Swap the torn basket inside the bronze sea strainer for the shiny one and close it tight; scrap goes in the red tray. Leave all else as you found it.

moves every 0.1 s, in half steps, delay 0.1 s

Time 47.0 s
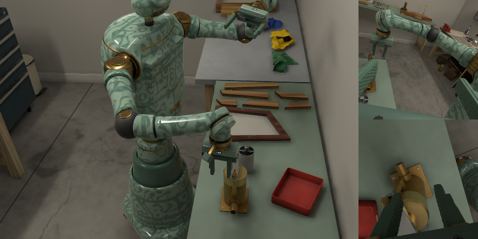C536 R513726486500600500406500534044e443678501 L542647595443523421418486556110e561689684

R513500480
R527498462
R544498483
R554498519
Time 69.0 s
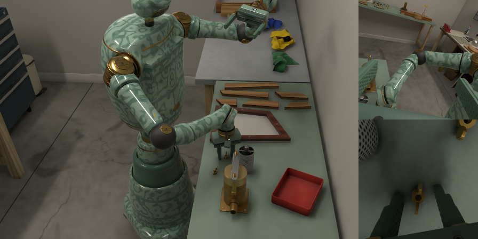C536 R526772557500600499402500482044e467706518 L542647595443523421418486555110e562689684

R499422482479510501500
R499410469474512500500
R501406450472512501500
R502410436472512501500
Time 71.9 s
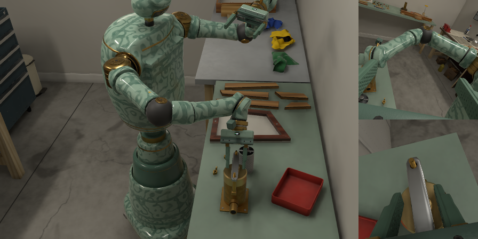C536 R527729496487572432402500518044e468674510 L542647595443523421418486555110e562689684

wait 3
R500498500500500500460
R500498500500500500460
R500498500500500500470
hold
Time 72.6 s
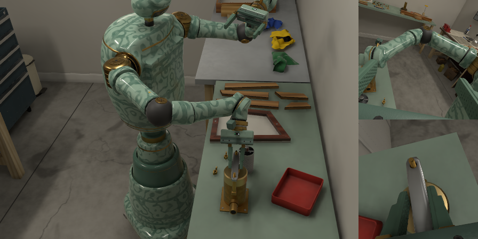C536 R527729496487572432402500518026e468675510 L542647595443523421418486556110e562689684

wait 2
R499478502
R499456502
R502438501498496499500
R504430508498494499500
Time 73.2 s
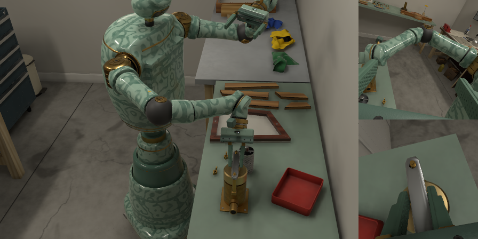C536 R527726496487572432402499518026e467672510 L543647595443523421418485555110e562689684

R512448524498492499500
R524472544498488499500
R536496568499484502500
R545510586500480500500
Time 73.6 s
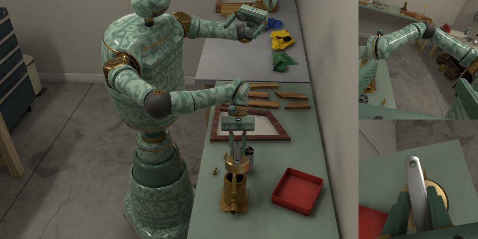C536 R530716500492572431401500512026e469667511 L542647595443523421418486556110e562689684

R547528600503478500500e549522535
R549528594501478498500
R547538590502480501500
R546540587502478501500
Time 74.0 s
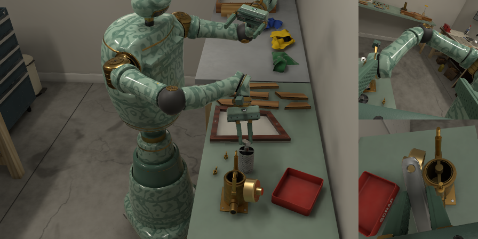C536 R541720518502572430400500497024e479670519 L543647596443523421418486555110e562689684

R546542587501478498500
R545546586501478498500
R541556580501478498500
R539564574501478498500
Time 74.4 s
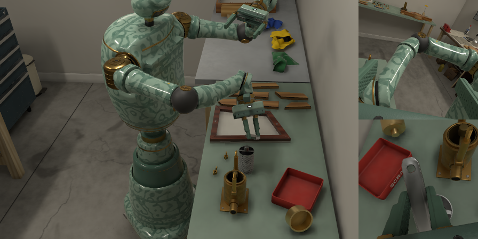C536 R551730536513572432402500481023e489677530 L542647595443523421418486555110e562689684

R532576560500478500500
R524588547500476500500
R517596531501476498500
R509600517501478498500
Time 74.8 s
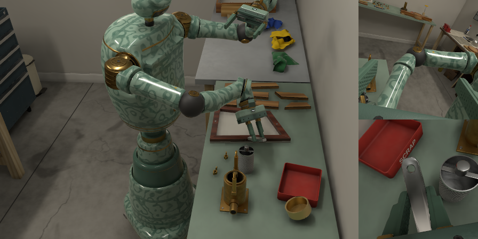C536 R559746550523572434406499466023e493689539 L543647595443523421418486555110e562689684

R503592510501480498500
R501580506501484498500
R499562502500490500500
R498544499
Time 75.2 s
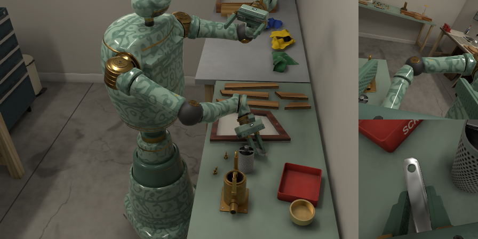C536 R561765552533572439412500453024e491700542 L542647595443523421418486555110e562689684

R497522498
hold
hold
hold
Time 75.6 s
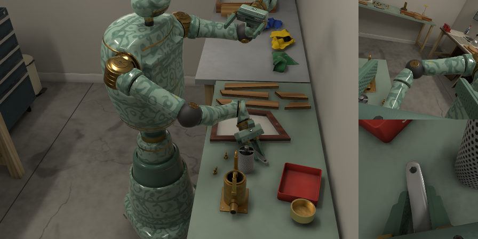C536 R561770552534572439413500451024e491702543 L542647596443523421418486555110e562689684

R497508498500500500520
hold
hold
hold
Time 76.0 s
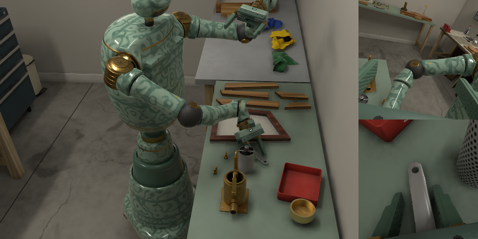C536 R561770553534572439413500451043e491702544 L543647596443523421418486555110e562689684

hold
hold
R495482494502498501500
R495454494502494501500
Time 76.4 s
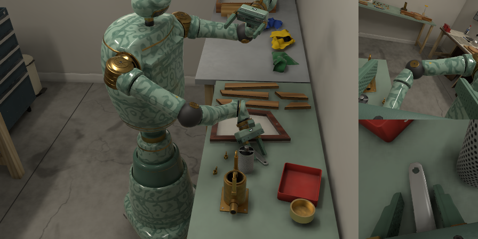C536 R561770553535571439413500451043e491703544 L543647596443523421418486555110e562689684

R498422493500492500500
R497406498500490500500
R496398492500490500500e494438459
R491398483498490499500
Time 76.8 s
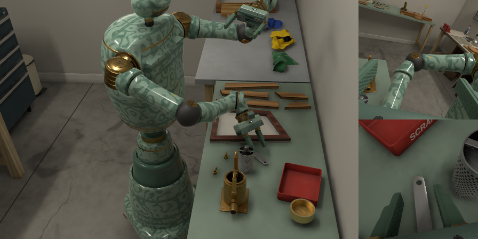C536 R560755552538572442416500446044e490695536 L542647595443523421418486556110e562689684

R483402469497490500500
R476410456499490502500
R467420441500488500500
R460434431500488500500
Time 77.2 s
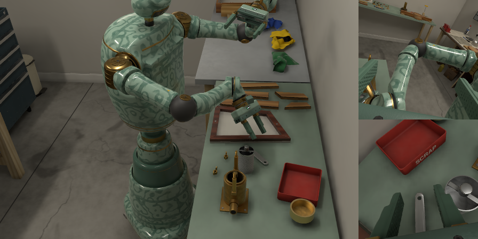C536 R557735546543572445421500439044e485682526 L543647595443523421418486556110e562689684

R456448423500490500500
R454456419500490500500
R451466416498490499500
R451470413498490499500
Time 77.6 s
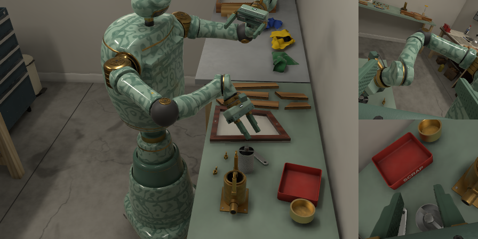C536 R548723531547572449426501433044e469676511 L542647595443523421418486556110e562689684

R449478412499490502500
R449482412500488500500
R451492416498488499500
R453502423498490499500
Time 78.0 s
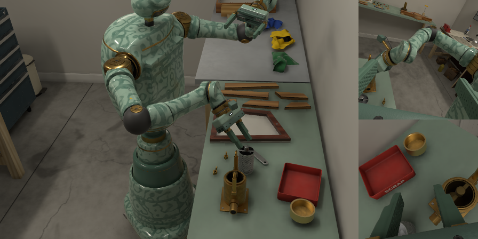C536 R537718512551572453432500427044e447675501 L543647595443523421418486556110e562689684

R464518439500492500500
R476534459500494500500
R489550479500496500500
R496558495500496500500
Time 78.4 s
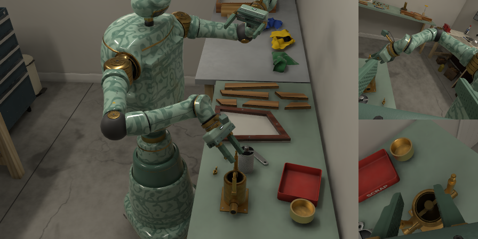C536 R530720499554571456437500423044e432677499 L542647595443523421418486555110e562689684

R499550502
R499536502
R499518502
hold
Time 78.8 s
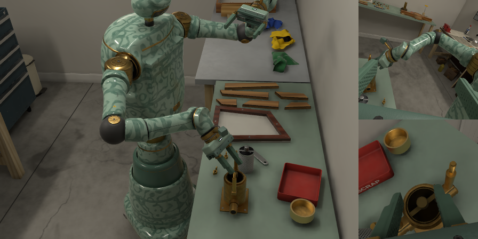C536 R529732498555571457439500421044e431681499 L542647595443523421418486555110e562689684

hold
hold
R500500500498492499500
R502504501498486499500
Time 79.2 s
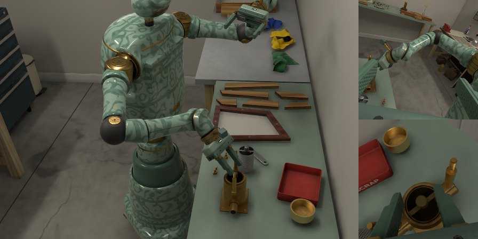C536 R529733498555571457439500421044e431682499 L542647595443523421418486556110e562689684

R499516502500488500500
R499528502500492500500e496502499
R500530500
R500522500
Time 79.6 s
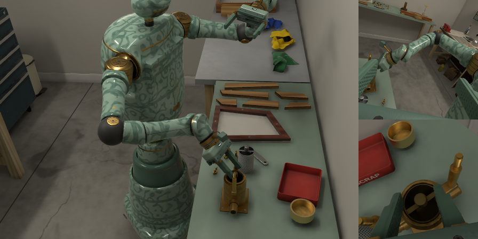C536 R529737498559571462446500416044e429682499 L542647595443523421418486555110e562689684

R497512500
hold
hold
hold
R500500500501500498460
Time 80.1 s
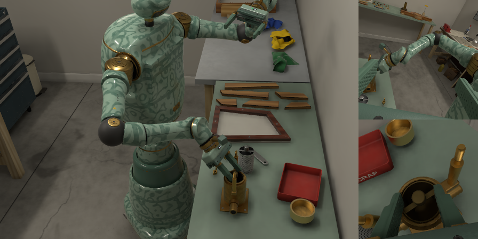C536 R529740498559571461446500416044e429683499 L542647595443523421418486556110e562689684

R500500500501500498460
R500498500500500500460
R499498502499500502483
hold
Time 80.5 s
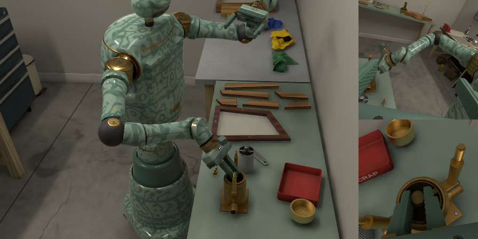C536 R529740498559571462446500416017e429683499 L542647595443523421418486556110e562689684

hold
R500498500
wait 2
R499476502
R499452502
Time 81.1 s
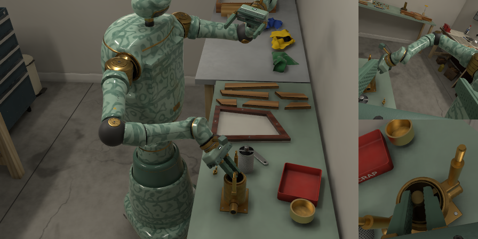C536 R529740498559571462446500416017e430683499 L542647595443523421418486555110e562689684

R497434500
R499420502
R500412500
R500416500
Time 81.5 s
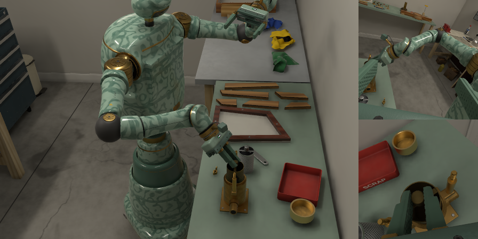C536 R529727498559571462446500416017e428679499 L542647595443523421418486556110e562689684

R503424500498498499500
R510438500
R533454500500496500500
R559472503500496500500
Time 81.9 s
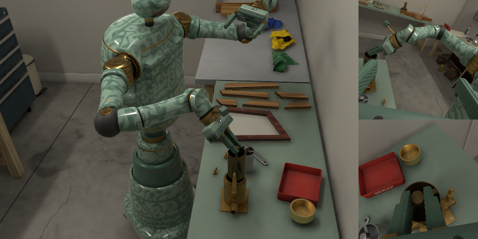C536 R530710498560571462446500416017e428673498 L542647595443523421418486556110e562689684

R584492510501494498500e577492509
R600506515500492497500
R602516519498492499500
R600524522498494499500
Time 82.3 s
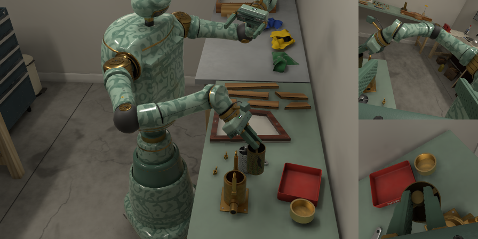C536 R549709500561571465451500413017e443672500 L542647595443523421418486555110e562689684

R600528525501494498500
R600532527501492498500
R596536527498492499500
R592540528498492499500
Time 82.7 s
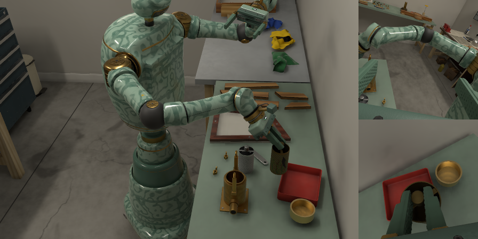C536 R571715504563571469455500411017e463675508 L542647595443523421418486555110e562689684

R580544527500494497500
R566550523500494497500
R540548514
R515540507500496500500
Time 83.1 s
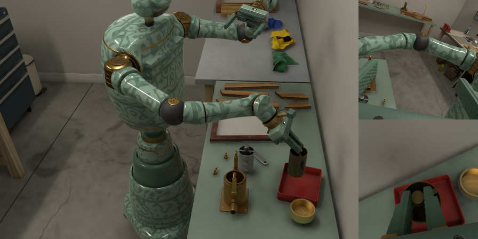C536 R586724509564571471459500409017e478681519 L543647595443523421418486555110e562689684

R503524502
hold
hold
R497498500
hold
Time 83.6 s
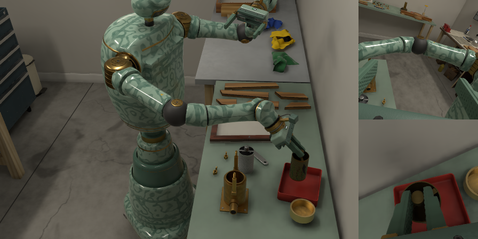C536 R588729510565571473461500408017e481684521 L543647595443523421418486555110e562689684

R497502500
R499520502
R499540502
R500552500
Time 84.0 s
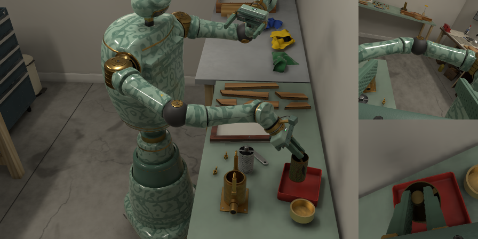C536 R588732510565571473461500408017e481684521 L542647595443523421418486555110e562689684

R500552500
R499542502
R499528502
R497514500
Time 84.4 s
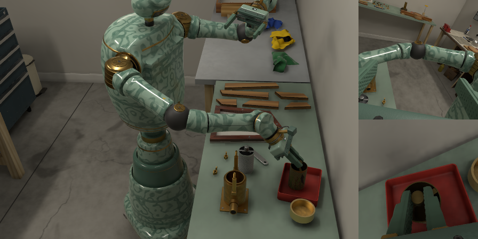C536 R588742510565571473461500408017e481690523 L543647595443523421418486555110e562689684

hold
hold
hold
R498508499502500501527
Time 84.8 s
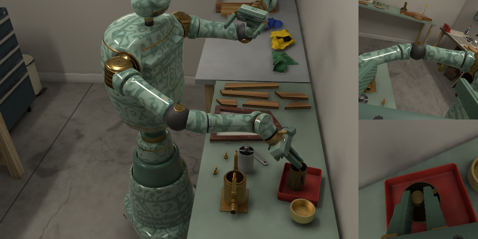C536 R588743510565570472461499408017e481690524 L542647595443523421418486555110e561689684

hold
hold
hold
R499500502
R499500502
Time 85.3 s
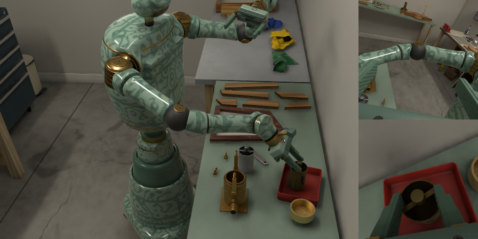C536 R588743509565571472461500408044e481691524 L542647595443523421418486555110e562689684

hold
hold
R492482504
R481464511e484476475
R459456524500498500500
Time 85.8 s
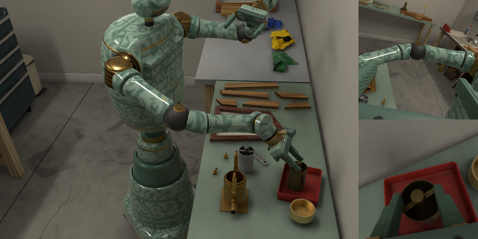C536 R587743510565571472461500408044e481690523 L543647595443523421418486556110e562689684

R436464539502496501500
R419470549
R410474554500496503500
R409480556
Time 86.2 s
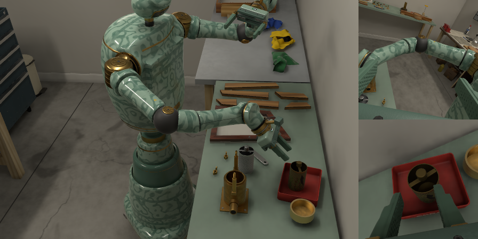C536 R576735517565571474463500407044e471686513 L542647595443523421418486556110e562689684

R409482556500496503500
R409486556
R410490554500496503500
R423500547
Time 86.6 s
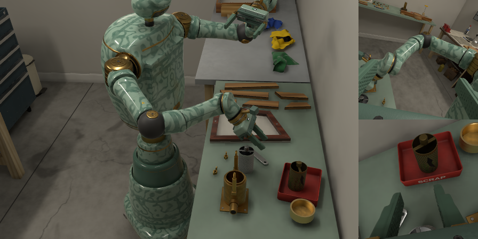C536 R556731529565572475465500406044e459684506 L542647595443523421418486556110e562689684

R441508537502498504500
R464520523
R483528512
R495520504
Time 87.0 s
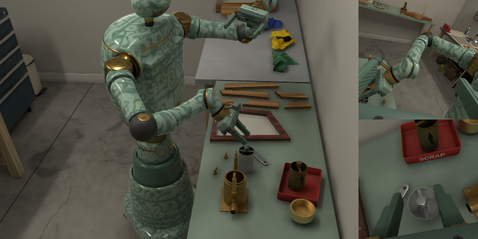C536 R544733537565573477467500406044e453685504 L542647595443523421418486556110e562689684

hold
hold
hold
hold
